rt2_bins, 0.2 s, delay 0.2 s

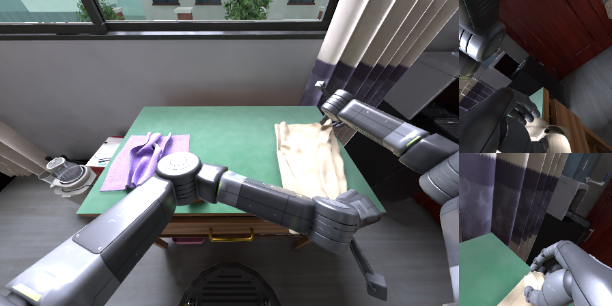R 718 -431 203, 37 0 -93, 37 -92 15, 25, tips 15 30 124, 21 69 125, 4 70 125, -13 67 122, -27 69 109. L 307 -323 195, 22 -24 -95, -25 92 -29, 35, tips 15 -22 124, 21 -72 125, 4 -72 125, -12 -72 121, -27 -75 109. Base. Head 0 39. Camera 170 -3 631, 65 0 -76, 0 -100 0

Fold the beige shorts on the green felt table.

0 128 128 146 128 128 128 190 128 128 128 128 128 128 128 127 128 128 128 128 128 128 128 128 128 145 128 128 128 162 128 128 128 128 128 128 128 128 128 128 128 128 128 128 128 128 128 128 128 128
